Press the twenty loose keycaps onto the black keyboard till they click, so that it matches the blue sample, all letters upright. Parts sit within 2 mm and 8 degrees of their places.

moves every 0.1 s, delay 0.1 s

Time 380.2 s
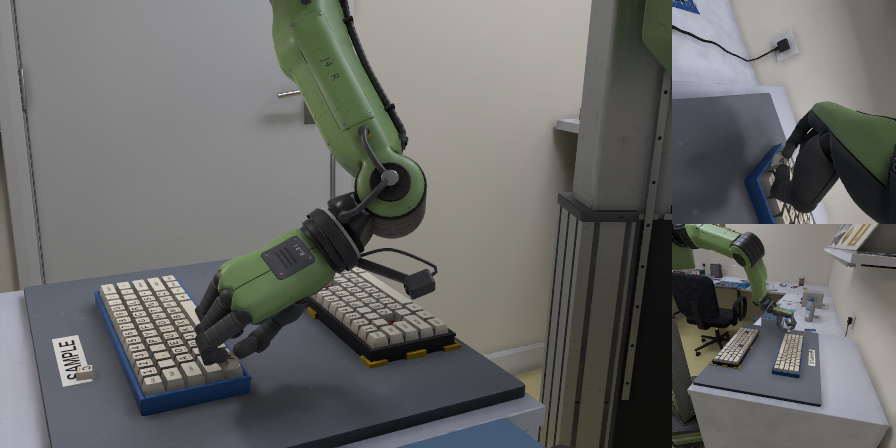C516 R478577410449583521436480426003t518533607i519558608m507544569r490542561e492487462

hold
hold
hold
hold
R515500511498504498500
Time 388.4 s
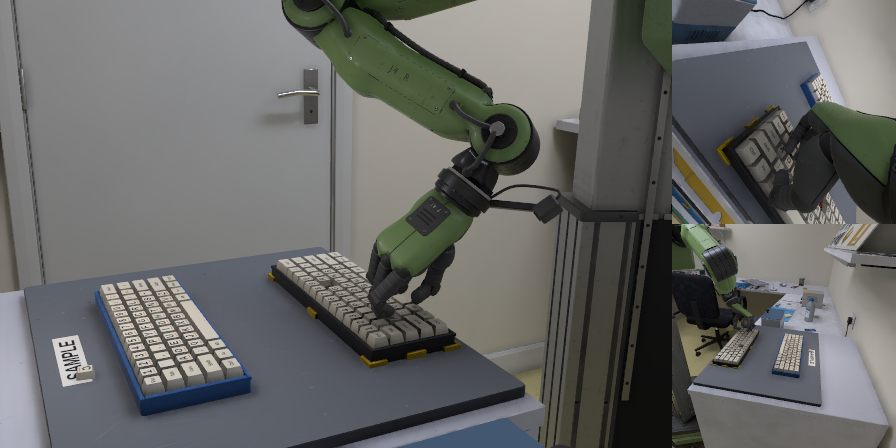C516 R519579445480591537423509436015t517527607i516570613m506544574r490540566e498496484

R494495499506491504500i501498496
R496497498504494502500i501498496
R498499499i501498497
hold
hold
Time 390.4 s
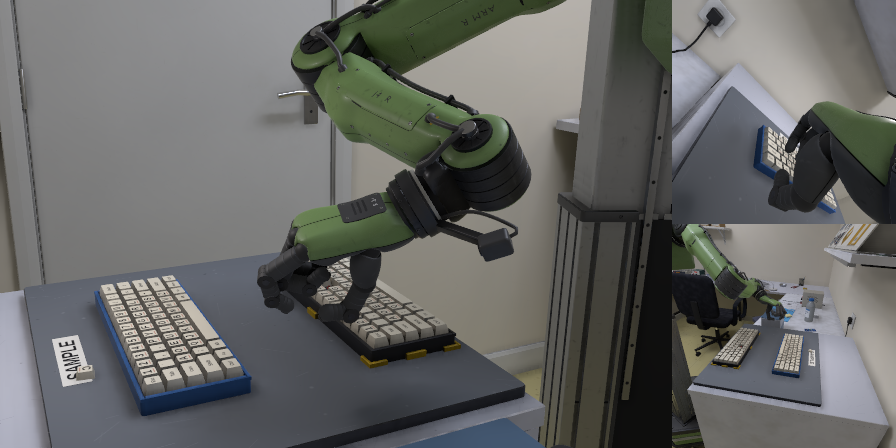C516 R491566407462591518408466479014t517527607i518567608m506544574r490540566e502515470

R474483469488514503500
R475482471489513503500
R476482474489512502500
R480485479491511501500
R485488485493508501500
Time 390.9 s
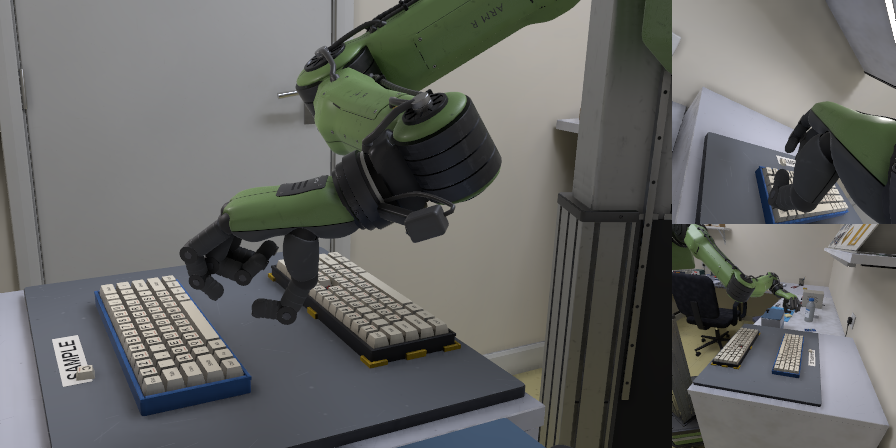C516 R478557392463592509408462509014t517527607i518567608m506544574r490540566e504520457

R492493492496504501500
hold
hold
hold
hold
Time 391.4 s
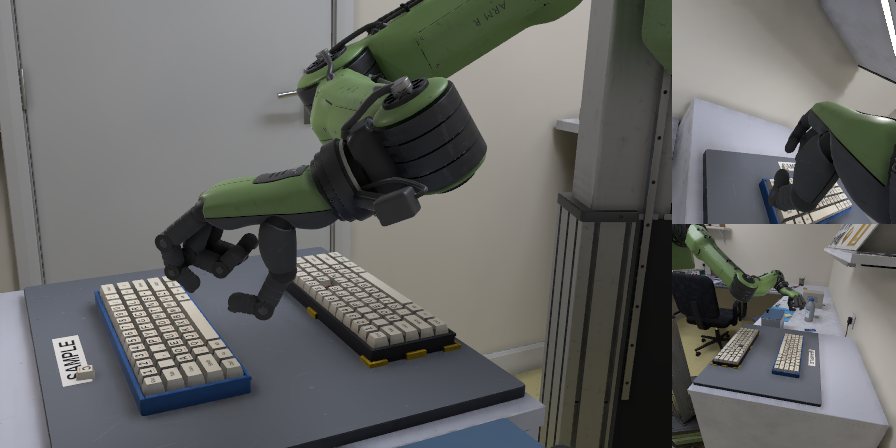C516 R476556389463592507409462514014t517527607i518567608m506544574r490540566e504520456

B500500491
R500500500500500500500 B500500474
B500500456
R499500502 B500500444
B500500437
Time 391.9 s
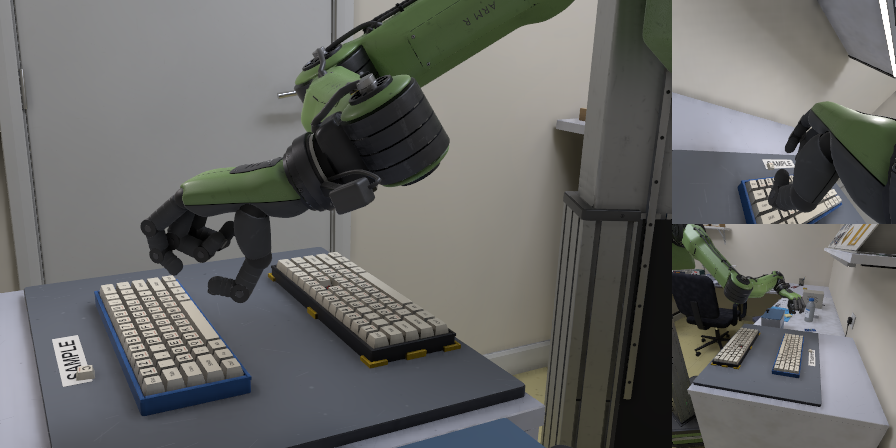C516 R467556406463592512411462524014t517527607i518567608m506544574r490540566e502520469

B500500435
B500500441
B500500452
B500500468
B500500485
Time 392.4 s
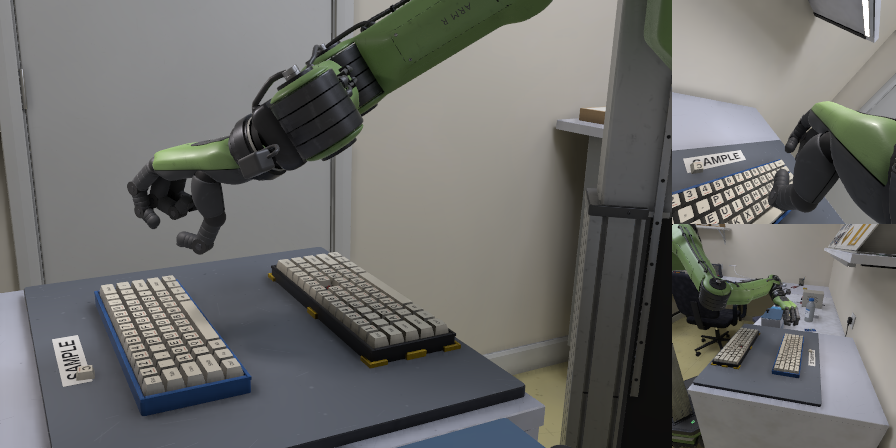C516 R456556437466592519417462541014t517527607i518567608m506544574r490540566e503520492

R501499498
hold
hold
R500500501
hold
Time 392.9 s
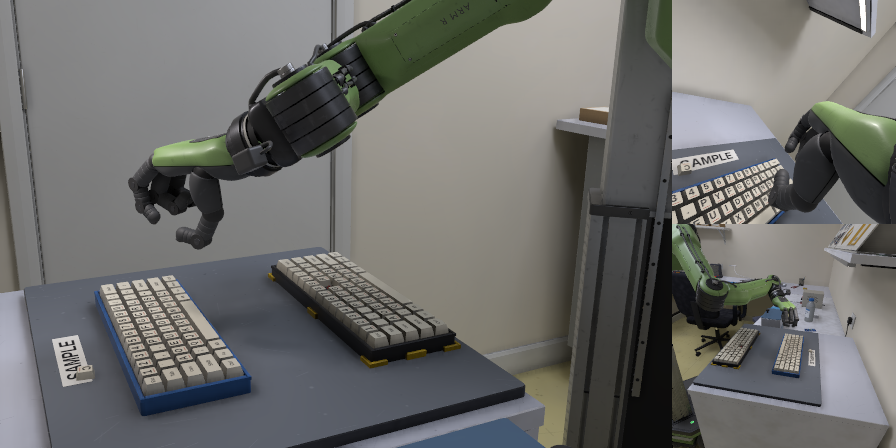C516 R456556438467592519417462541014t517527607i518567608m506544574r490540566e503520492

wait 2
R500501500
R500507500e500507500
R501516500e500516500
R501523499e501522500
R500527499e501524500
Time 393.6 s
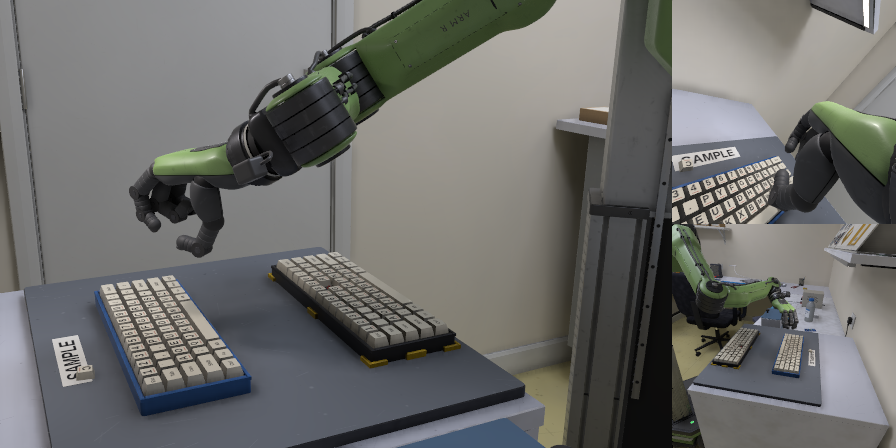C516 R456561438467592519417462541014t517527607i518567608m506544574r490540566e503526492

R500526499e501524500
R500524499e501523500
R501522499e500522500
R501519499e499521499
R500511499e499515499
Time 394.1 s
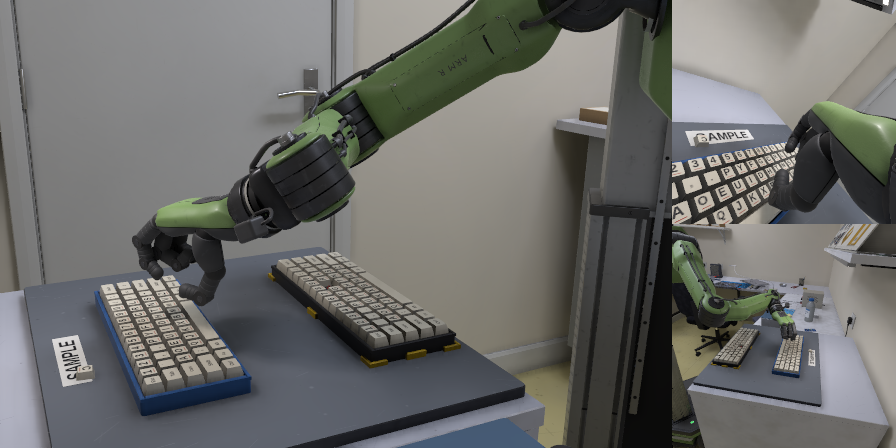C516 R456574438467593518417462541014t517527607i518567608m506544574r490540566e503539492

hold
hold
hold
hold
hold
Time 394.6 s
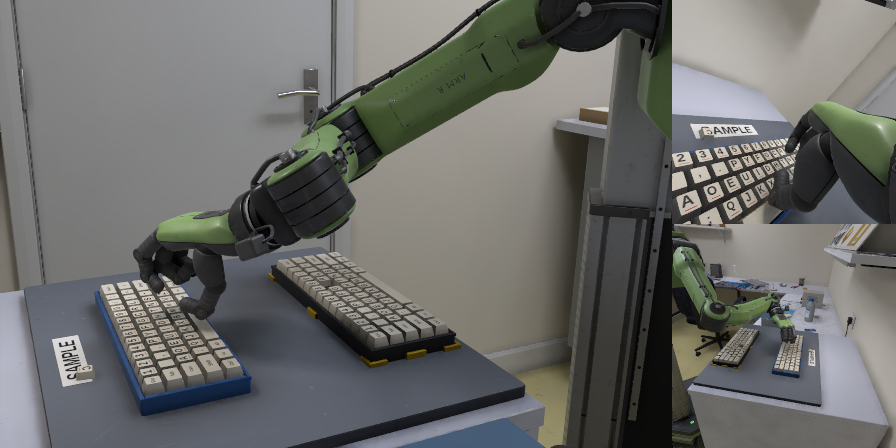C516 R456575437467592519417462541014t517527607i518567608m506544574r490540566e503540492

R495498495497503500500
R489496489494507499500
R483495483492510498500
R481496481490512497500
R481498481489514496500
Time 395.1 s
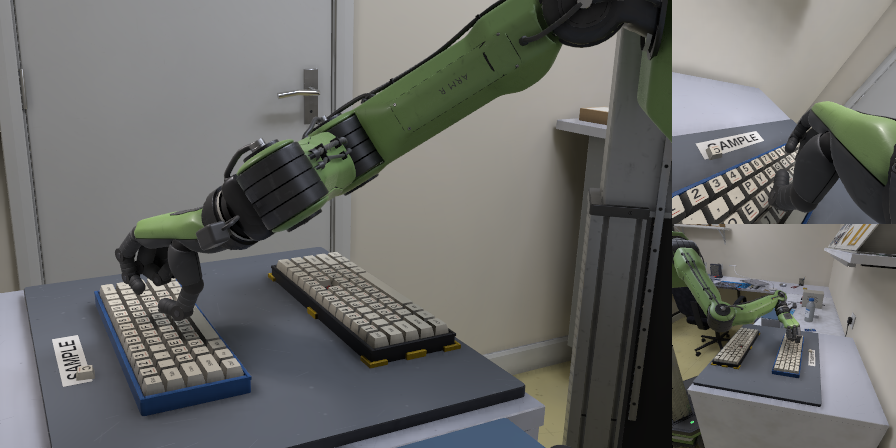C516 R450574431472595512423470557014t517527607i518567608m506544574r490540566e503544482

R483500483489515496500
R486503484490515495500
R489506485491515494500
R491509486491515494500
R493511487492515495500
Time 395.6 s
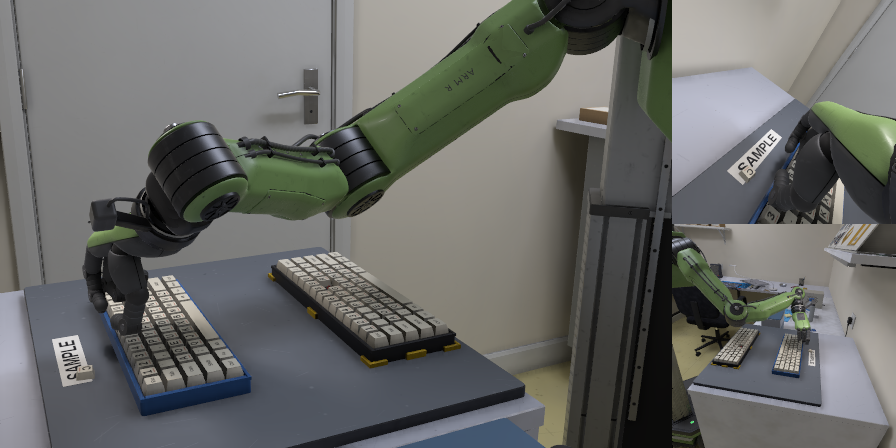C516 R443577422484599501441490580014t517527607i518567608m506544574r490540566e504545463

R495510490494512496500
R497508492495509497500
R499504496497505499500
R500501499
R500500500500500500500
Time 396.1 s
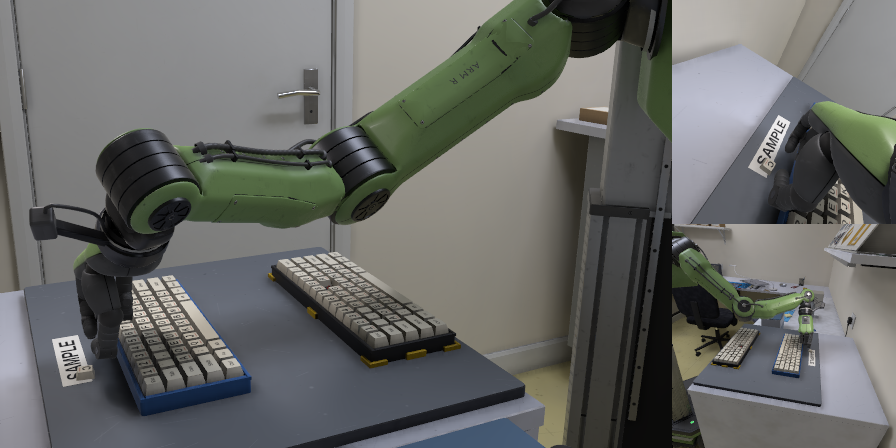C516 R442580418489599495453499588014t517527607i518567608m506544574r490540566e505543455

hold
hold
R495508500499501500500
R490517500498501500500
R492518500498501500500
R496515500
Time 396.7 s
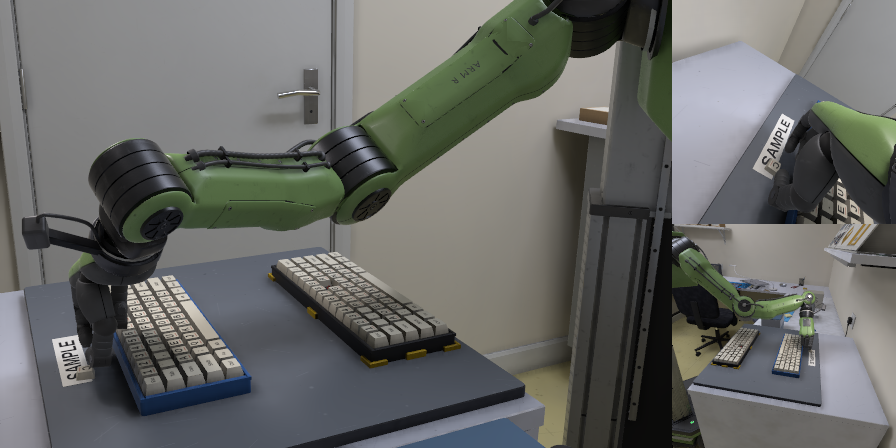C516 R439585418489599494454501589014t517527607i518567608m506544574r490540566e505543454

R499508500
R500503500
R500500500500500500500
hold
Rt501503500i500496500
Rt501504500i500495500
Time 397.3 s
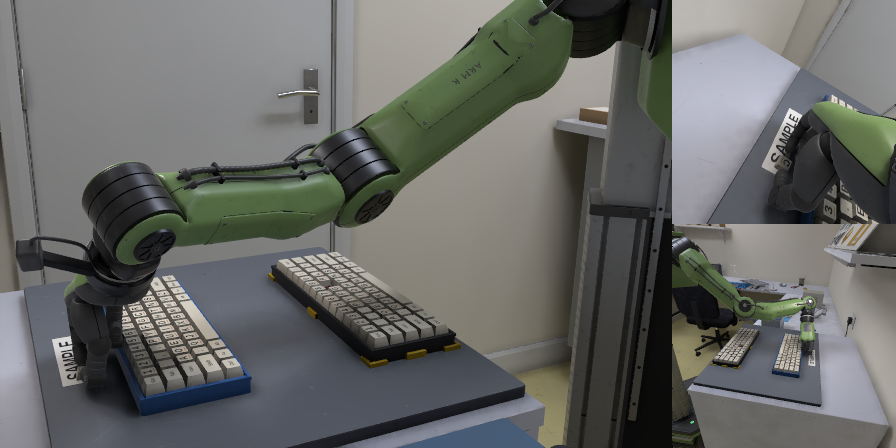C516 R438588418489599493454501589013t517527607i518567608m506544574r490540566e505544454

Ri500495500
Rt500503500i501495500
Ri501495500
Rt500502500i501495500
Rt500503500i500495500
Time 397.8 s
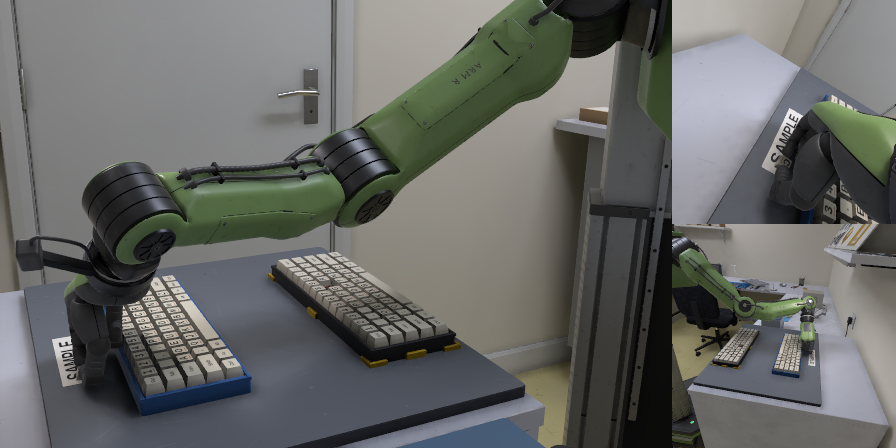C516 R438588418489599493454501589004t517532607i519559608m506543574r490540566e505544454

Rt500500499i500498499
Rm500500499r500500499
Rm500500498r500500498
Rt500503499i500498499m500500497r500500497
hold
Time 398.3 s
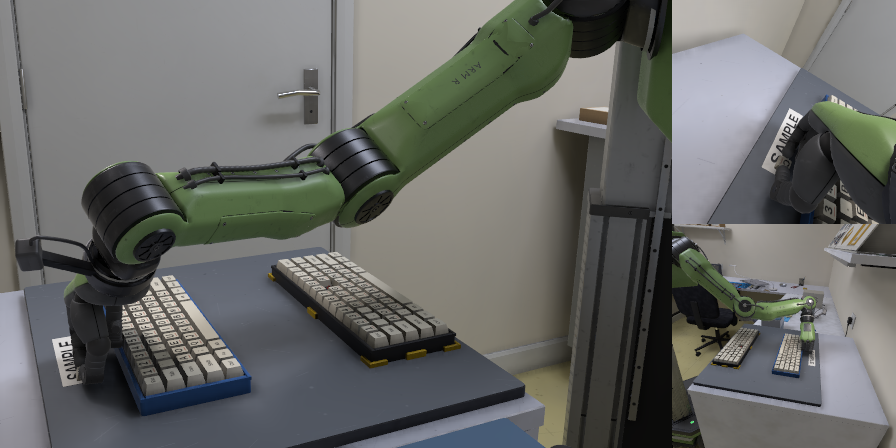C516 R438588418489599493454501589005t517531607i518558608m506544572r490540564e505544454

hold
hold
hold
R500500501
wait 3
R500499500i501496498m500500499r500501499
R500497500
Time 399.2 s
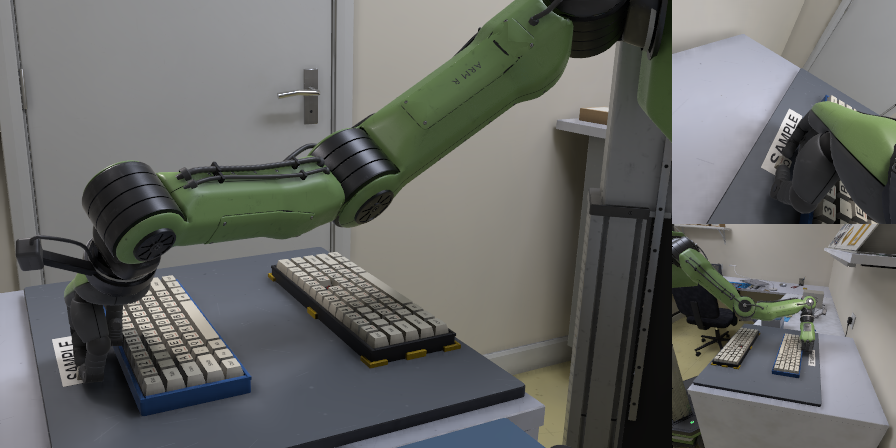C516 R438588418489599493454501589004t517532607i518559609m506543570r490540563e505544454

R500495500500501500500m500500498r500501499
R500494500r500500499
R500494500
R501494500500501500500
R501496500
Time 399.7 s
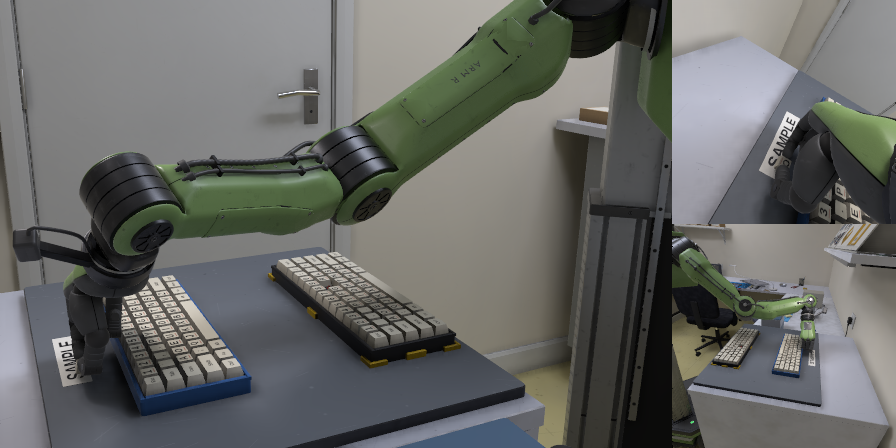C516 R438585418489599493455501589004t517532607i519559608m506543568r490541561e505543454

R500498500
hold
hold
R500494499
R500488499500499501500
